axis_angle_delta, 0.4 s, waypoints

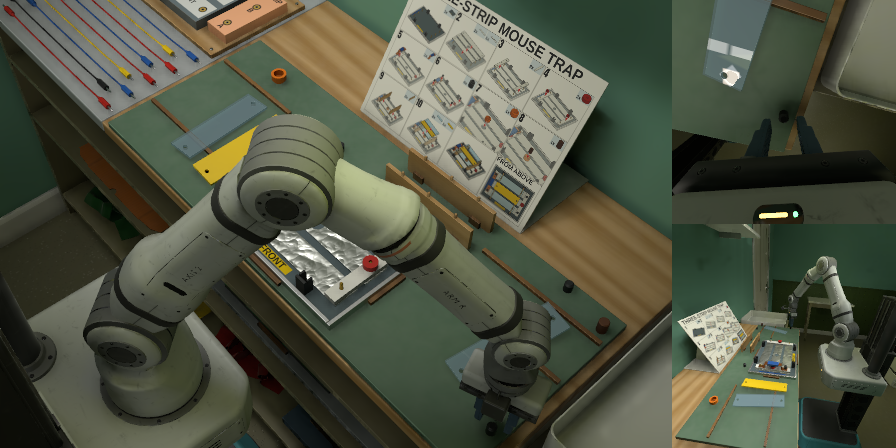R 397 -378 60, 0 0 -100, 37 -93 0, 34. Base. Camera -121 -663 1181, 39 49 -78, 77 -63 -1

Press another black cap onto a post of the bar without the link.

position: -0.1 0.1 -0.9; rotation: -0.92 -0.26 -0.29 0.2
base: 0.0 0.0 0.0
